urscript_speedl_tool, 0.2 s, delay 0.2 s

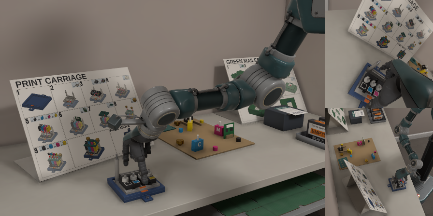R -67 387 805, 0 100 1, -50 0 87, 69, tips 15 -10 123, 15 104 124, 6 44 74, -10 41 66, -21 39 59. Base. Camera 445, 0 26 97, 100 -1 0

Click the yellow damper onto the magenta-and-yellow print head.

speedl(in_tool([-0.143, 0.117, -0.063, 0.00, 0.01, 0.24]), a=5)
rq_move(159)
set_thumb([-0.002, 0.051, -0.001])
set_index([-0.003, -0.051, -0.001])
set_middle([0.000, 0.000, 0.000])
set_ring([0.000, 0.000, 0.000])
set_little([0.000, 0.000, 0.000])
set_base([0.000, 0.000, 0.00])
